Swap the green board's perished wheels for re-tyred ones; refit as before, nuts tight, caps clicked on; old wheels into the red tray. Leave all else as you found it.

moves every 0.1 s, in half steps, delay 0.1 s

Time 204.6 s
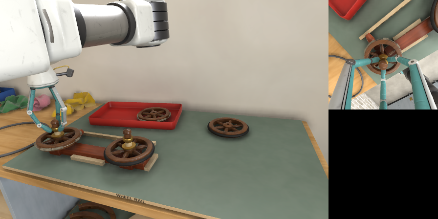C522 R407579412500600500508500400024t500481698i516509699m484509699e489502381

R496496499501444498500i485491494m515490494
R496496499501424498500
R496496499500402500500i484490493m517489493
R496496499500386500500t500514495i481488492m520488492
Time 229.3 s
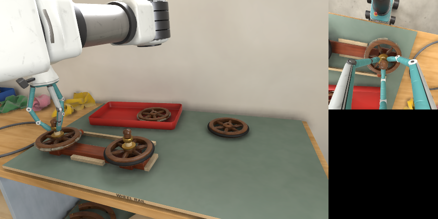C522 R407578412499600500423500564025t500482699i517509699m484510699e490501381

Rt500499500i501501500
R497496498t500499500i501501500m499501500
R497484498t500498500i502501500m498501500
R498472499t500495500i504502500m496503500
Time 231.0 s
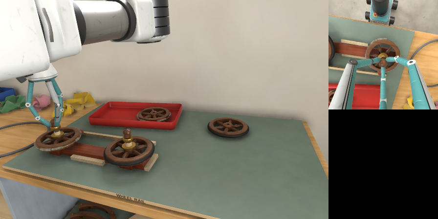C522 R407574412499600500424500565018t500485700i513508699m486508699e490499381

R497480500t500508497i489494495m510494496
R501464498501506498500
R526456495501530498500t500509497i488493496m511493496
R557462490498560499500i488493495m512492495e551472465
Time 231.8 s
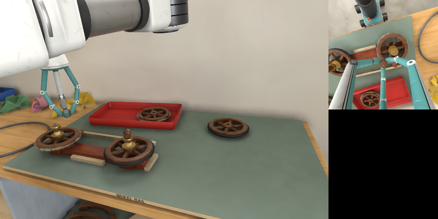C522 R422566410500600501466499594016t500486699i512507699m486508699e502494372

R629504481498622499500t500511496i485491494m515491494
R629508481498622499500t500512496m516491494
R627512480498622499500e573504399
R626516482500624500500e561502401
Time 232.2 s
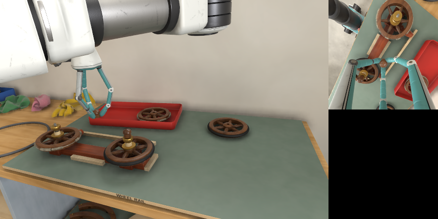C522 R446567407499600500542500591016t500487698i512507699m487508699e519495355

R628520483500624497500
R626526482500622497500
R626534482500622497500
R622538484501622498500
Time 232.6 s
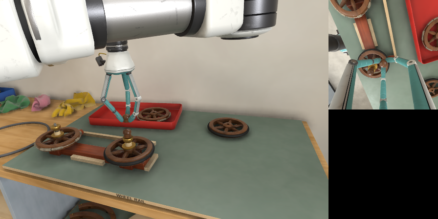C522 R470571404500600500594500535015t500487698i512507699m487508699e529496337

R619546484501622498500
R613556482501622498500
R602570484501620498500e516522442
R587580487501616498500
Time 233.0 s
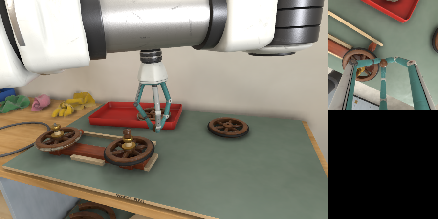C522 R493580401500600500591500458015t500487698i512507699m487508699e534501323

R559580491500598500500
R531570496500578500500
R510548497500546497500
R501524498t500507498i490495496m511493496
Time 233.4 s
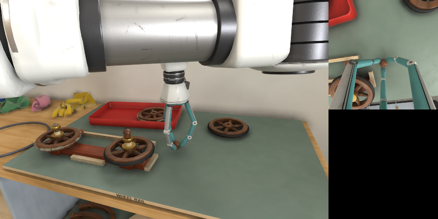C522 R506594399500600500548500412015t500487698i512507699m487508699e536505317

R497506500501504498500
R497500498
hold
hold
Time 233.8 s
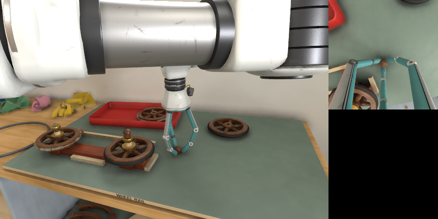C522 R506598399501600500540500408016t500486699i512507699m487508699e536506318

hold
R498498499500504500500t500504499i495497498m506497498
Rt500499500i499500500m500500501
R498498499500504500500i501500500m499500500
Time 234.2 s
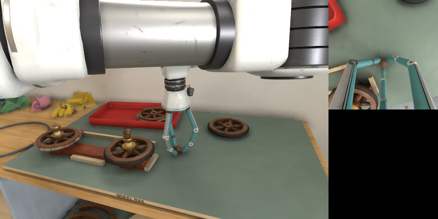C522 R506598399500600500538500408017t500486699i513507699m486508699e536506318

Rt500499500i501501500m499501500
R496498499t500498500i502501500m498501500
Rt500497500i502502500m498501500
Rt500491500i508504500m492504500
R498494499t500490501i509505501m489506500
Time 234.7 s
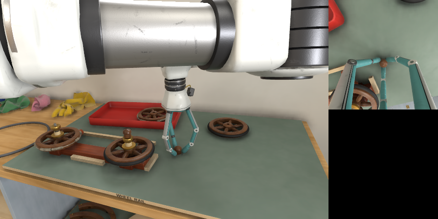C522 R506598399500600500537500407022t500483699i515509699m484509699e536506318

R498472499t500492500m492505500
R496444499500504500500t500496500m497502500
R482416501500520500500m501500500
R465404504500538500500e500468503
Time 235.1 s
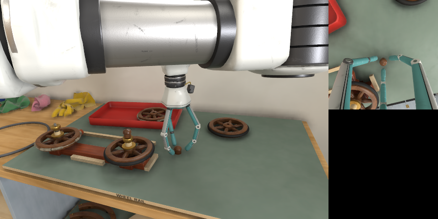C522 R506594399500600500537500407043t500473699i523513700m475515699e536505317

R438406506500554500500e495466524
R413416510500560500500
R393434513500562500500
R384448516500562500500
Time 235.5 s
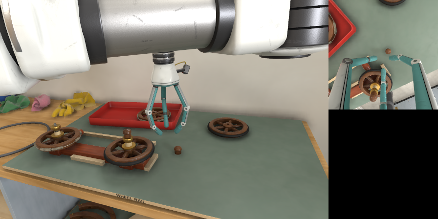C522 R497577400500600500508500400043t500472699i524513700m476514699e535499321

R376460515498564499500
R374468516499564502500
R372476514499564502500e465486581
R372482514499564502500e458484583
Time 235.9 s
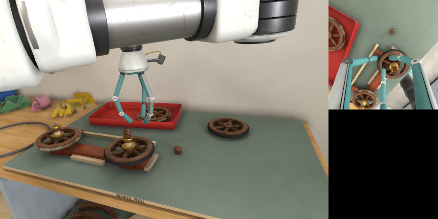C522 R475570403501600500469500405043t500472699i524513700m476514699e530496335

R372486514500564500500
R371490516500564500500
R371496516500564500500
R371498516500564500500
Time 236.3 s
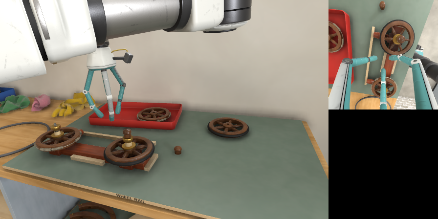C522 R452567406501600500434500425043t500472699i524513700m476514699e521493352

R372502514502562501500
R370504513502562501500e423496577
R373508513502562501500e419494572
R378512514502560501500
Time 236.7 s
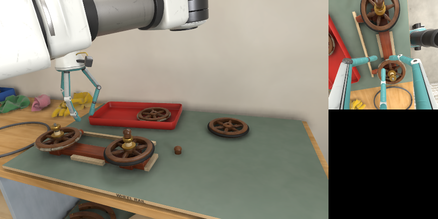C522 R429568409501600499410500457043t500472699i524513700m476514699e506493368

R396518512502554501500
R418522509499544502500
R452530504499526502500
R479536502
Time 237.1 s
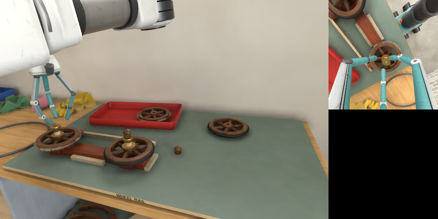C522 R409571412501600499401500490043t500472699i524513700m476514699e491493380

R496534499502502501500
R500526497
hold
R497504498
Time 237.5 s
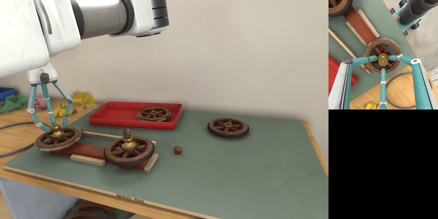C522 R407577412500600499400500495043t500472699i524513700m476514699e489496381

hold
hold
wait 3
R497500500500496500500t500505500i495497499m504497500
R497500500500492500500t500510500i490494499m509494500
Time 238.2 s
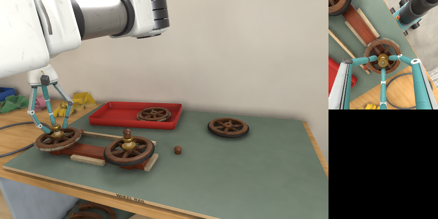C522 R407578412500600499400500495043t500472699i524513700m476514699e489497381

R497500500500482500500t500511500i495497500m510494500
R497498500501472498500t500504500i496498500m504498500
R497498500501450498500t500501500
R497498500500426500500t500506498i491494497m508496497
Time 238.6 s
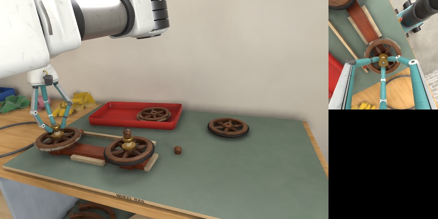C522 R407578412500600500402500481027t500480700i517511700m483510700e489497381

R498498499500400500500t500511496i485489494m514492494
R498498499500380500500t500510497i488489495m511494496
R498498499500368500500
R497498498500364500500t500508498m512495497
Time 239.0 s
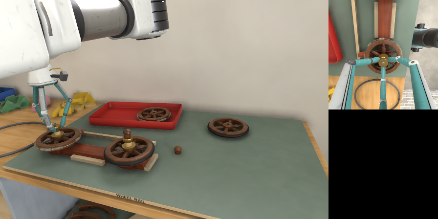C522 R407578412500600499433500426024t500482699i516511699m484509699e489497381

R498498499500364500500t500509497i488488495m513494496
R498496499500362500500t500511496i487487494m514494495e504496498
R497498500500362500500i486486494m515493495
R497498500503362500500t500512496i485486493m517492494
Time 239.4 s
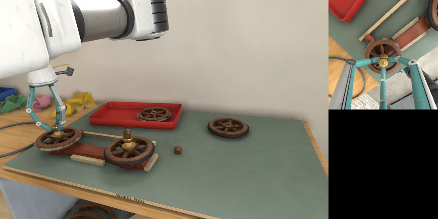C522 R407578412500600499514499401024t500481699i516511699m484509699e489498381

R498496499502364501500i485486493
R498496499502364501500i485485493
R497498500500364500500
R497496500501362498500
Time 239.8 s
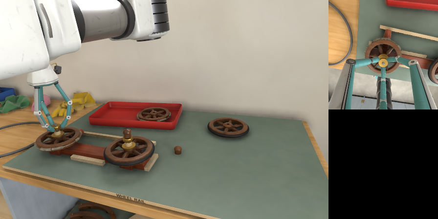C522 R407578412500600500584500446024t500481698i516510699m485509699e489498381

R496498499501362498500
R496498499500362500500
R497498500500364500500
R497498500500364500500
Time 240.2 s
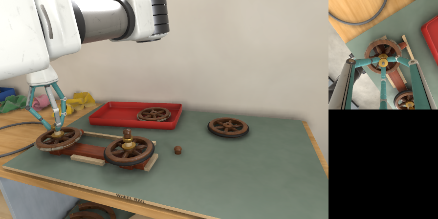C522 R407578412500600500595500530024t500481698i516509699m485509699e489499381

R496498499500362500500e504498498
R496498499500362500500
R496498499500362500500
R496498499500366500500
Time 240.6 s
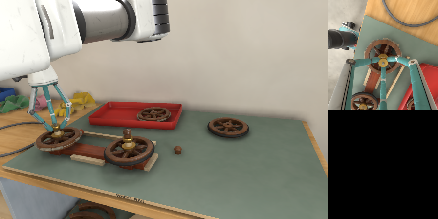C522 R407578412500600500538500592024t500481698i516509699m485509699e490499381

R497498498500384500500
R497498498500410500500
R497498498500446500500
Rm515491494
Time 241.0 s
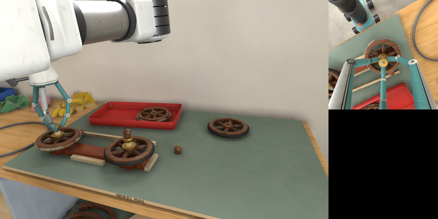C522 R407578412499600500471500596024t500481698i517509699m485509699e490500381

R497498498500492500500
hold
hold
R497484498
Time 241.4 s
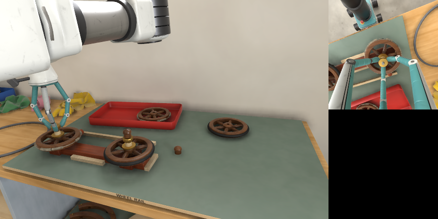C522 R407578412499600500465499594024t500481698i517509699m485509699e490500381

R497470498
R496456499
R501452498500502500500
R529462502498508499500
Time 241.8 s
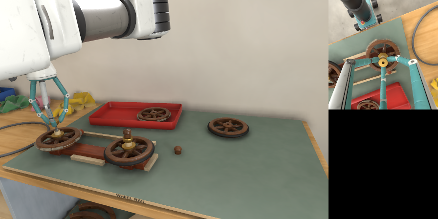C522 R407572412499600500465499594024t500481698i517509699m485509699e490498381

R565478503498514499500m514491495
R600496507500522500500
R620508507500526500500e586502435
R628516508500528500500
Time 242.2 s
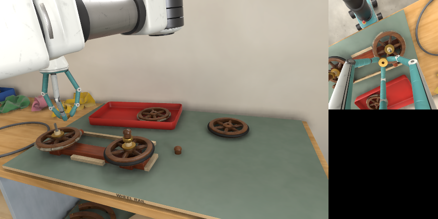C522 R420569413499600500475500597024t500481698i517508699m485508699e498496375

R628520508498528499500
R628524508500528497500
R629524511500528497500
R627526510501528498500
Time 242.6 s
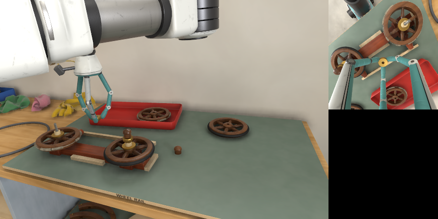C522 R444574415499600500492500600024t500481698i517508699m485508699e513497362

R626530509500528500500
R626532509501528498500t501513497i483488493m513492495
R626534509501528498500
R626538509501528498500e534512441
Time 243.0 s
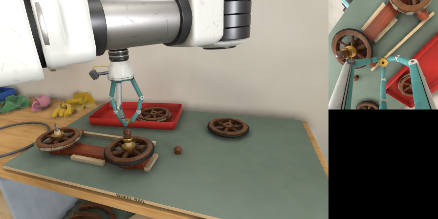C522 R468579417499600500510500599024t500480699i517508699m485508699e523501349

R623542509500528497500
R618548508500528497500
R608554508501526498500
R584556505501522498500
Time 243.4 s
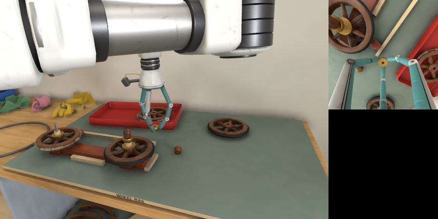C522 R491588419500600500528500596024t500480699i517509699m485508699e528503340

R555552503501516498500t501514496i483487493m512492496
R524536501500510500500
R507520500
hold
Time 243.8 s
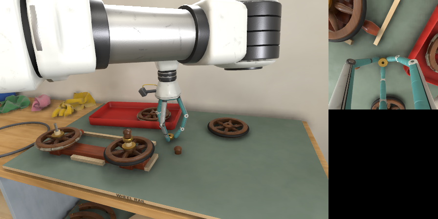C522 R501597420499600500537501593024t500480699i516508699m485508699e529508337

R497500498501500498500
hold
hold
R498498499500502500500t501510497i487490495m509494497
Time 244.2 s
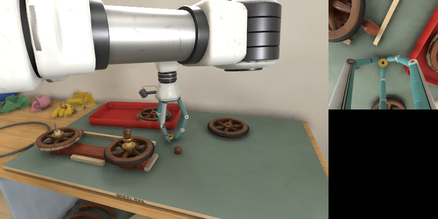C522 R501598420500600500537500593024t500480699i516509699m485508699e529508337

R498498499500504500500t500503499i496497499m503498499
Rt500499500i501500500m499500500
R498496499t500499500i501500500m499501500
R496482499t500498500i501501500m498501500
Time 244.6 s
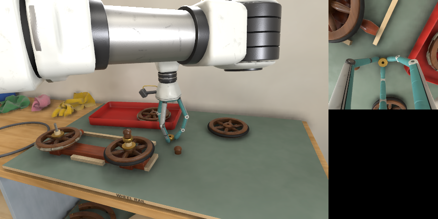C522 R501598420500600500539500592027t500479699i518510699m484508699e529508337

R493464500t500498500i502501500m498501500
R470450497t500495500i505503500m494503500
R443448493m495504500
R410448493500500500500i503502500
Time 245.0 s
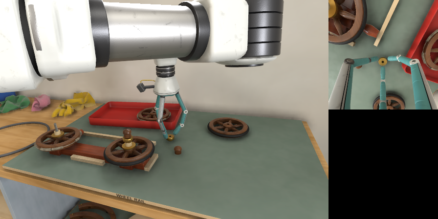C522 R498592420500600500539500592036t500475699i521512699m479511699e529506337

R389452492e485478534
R376456490
R372458487
R372462487
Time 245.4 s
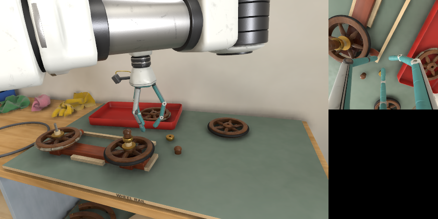C522 R478584418500600500539500592040t500473699i523513699m477513699e527502343

R371464489
R371466489
R371468489
R371470489
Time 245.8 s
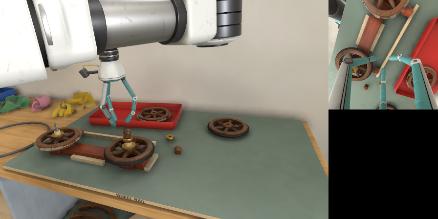C522 R455577416500600500539500592040t500473699i523513699m477513699e520500353

R370472488e440482567
R370472488
R370474488
R371480489
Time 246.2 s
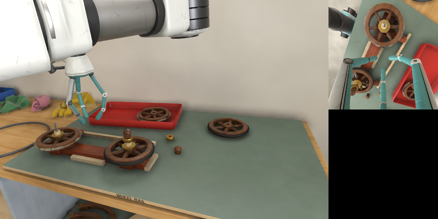C522 R432572414500600500539500592040t500473699i523513699m477513699e509496366

R376486490
R396496490
R419508492
R452530494
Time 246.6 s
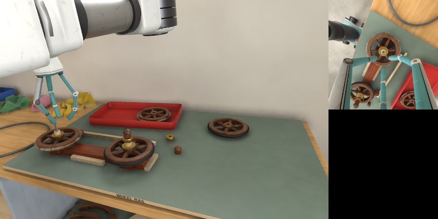C522 R411571412500600500539500592040t500473699i523513699m477513699e494495378

R478550496
R495556496
R498548499
R498528499
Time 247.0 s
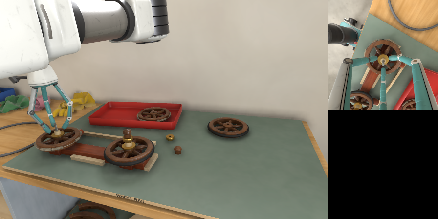C522 R407579412500600500539500592040t500473699i523513699m477513699e489500381

hold
hold
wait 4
Rt500505500i495498500m504498500
R498498499t500511500i490495500m509495500
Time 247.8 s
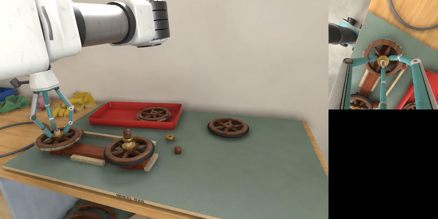C522 R407582412500600500539500592040t500473699i523513699m477513699e490502381

Rt500511500i490494500m510494500
Rt500501500i498499500m502499500
R498498499t500505499i493496498m507496498
Rt500504500i497498500m503498500
